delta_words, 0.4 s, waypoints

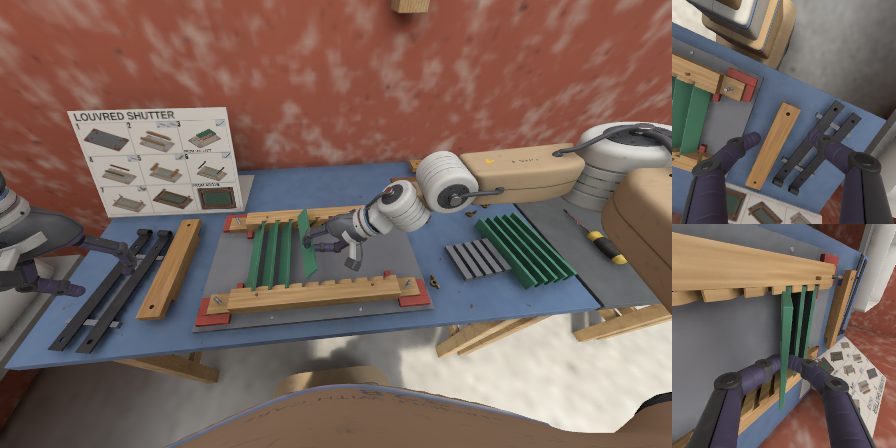R -54 427 297, -71 69 14, -70 -71 -6, 1, tips 0 -9 145, 0 9 146. L -387 341 171, 0 100 0, -85 0 -52, 53, tips 0 35 146, 0 -35 146. Base. Camera 528, 0 76 65, 100 0 0

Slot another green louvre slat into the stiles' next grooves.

R left 1 down 17 away 3 tipaway 7 cw 9 tipleft 2 close 1t500522488i500467479 L right 0 tipaway 0 open 1t500500500i500499500 B500500500
